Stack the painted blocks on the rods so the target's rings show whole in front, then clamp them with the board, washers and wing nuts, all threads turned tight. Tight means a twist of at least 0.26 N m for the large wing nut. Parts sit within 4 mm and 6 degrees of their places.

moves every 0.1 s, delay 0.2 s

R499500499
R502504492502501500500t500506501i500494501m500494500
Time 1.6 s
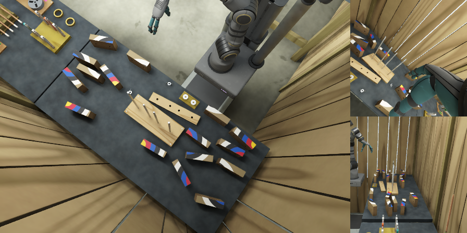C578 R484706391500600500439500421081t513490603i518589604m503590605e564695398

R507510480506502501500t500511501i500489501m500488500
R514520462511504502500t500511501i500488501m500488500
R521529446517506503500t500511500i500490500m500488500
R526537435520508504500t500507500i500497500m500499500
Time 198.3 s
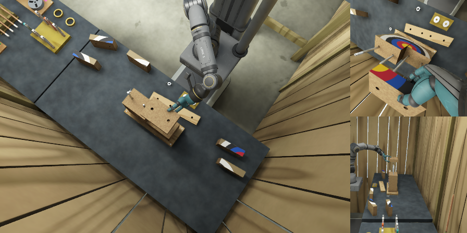C578 R492735307416499446499600499028t512517604i517557606m503558606e518702406

R499523500
R499526500
R499534500
R500541500
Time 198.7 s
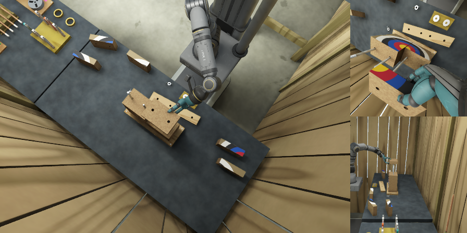C578 R492742307415499447499600499028t512517604i517557606m503558606e520702405

R500551500e504501484
R500557499e495505479
R500558499e486510475
R500554500e481513475
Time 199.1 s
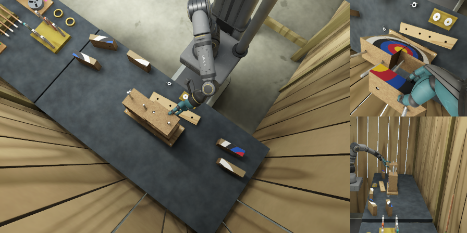C578 R492757307415498448499600498028t512517604i517557606m503558606e521702401

R501538500
hold
R500508500
hold
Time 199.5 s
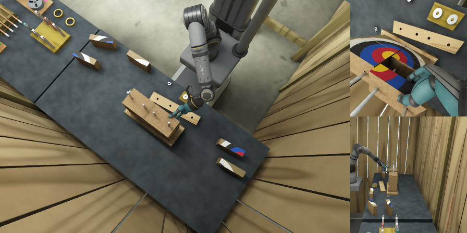C578 R492771307415499448499600499028t512517604i517557606m503558605e516705394

hold
hold
R501501503t501515497i500489497m501494498
R503503506t500505499i500496499m500498499
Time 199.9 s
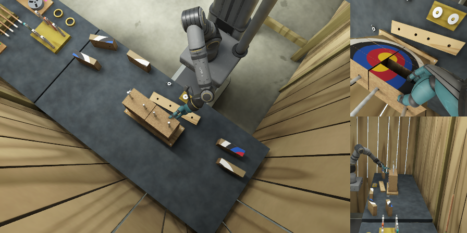C578 R492772307415499447499600499028t512517604i517557606m503558605e516705394

R504504508t500499500i500501500m500501500
R505504509t500499500i500501500m500501500
R507505510t500499500i500502500m500502500
R507505509t500498500i500502500m500503500
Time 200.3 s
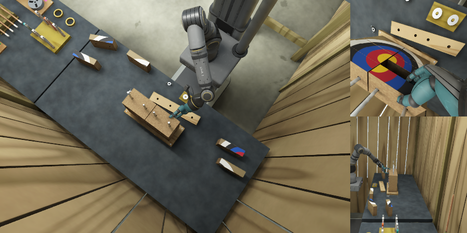C578 R493773309415499447499600499032t512515605i517559606m503559606e517705395

R505505508t501495500i500507500m500506500
R504505507t501491500i500512499m500511500
R505503508i500512499m500511499
R507501509500501499500i500507499
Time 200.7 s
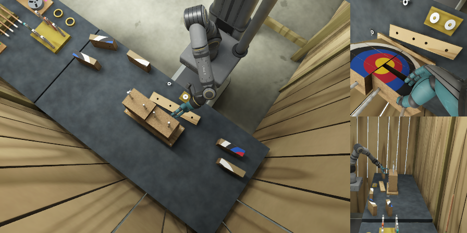C578 R495774311415499447499600499046t512509605i517568606m503568606e518704395

R514498508497505495500t500498500
R522496505492510490500
R530498499487517482500
R535500491483523476500e492507483
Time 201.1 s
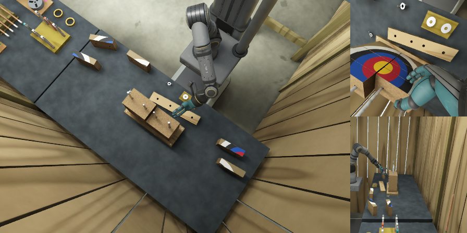C578 R499774314413501451503600496055t512506605i517573605m503573605e521703396

R538503485480527472500e487512476
R539505482479530471500e487514472
R539505481479531471500e491515471
R539505480479531472500
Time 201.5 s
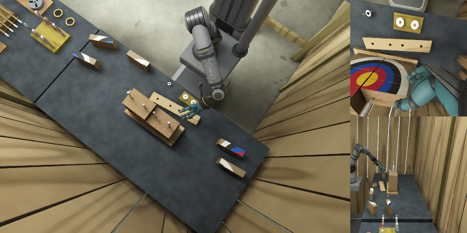C578 R511776310405520476527591469055t512505605i517573605m503573605e518705390

R538505479479532472500
R538505478479532472500
R538506477480532472500
R538506476480533473500
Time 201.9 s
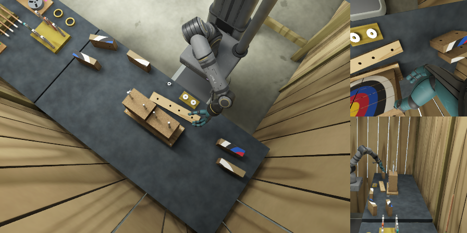C578 R522778306409542498536574443055t512506605i517573605m503573605e517710382

R538507475480533474500e503514476
R538508474480534474500
R538510473479534474500
R538511472479534475500
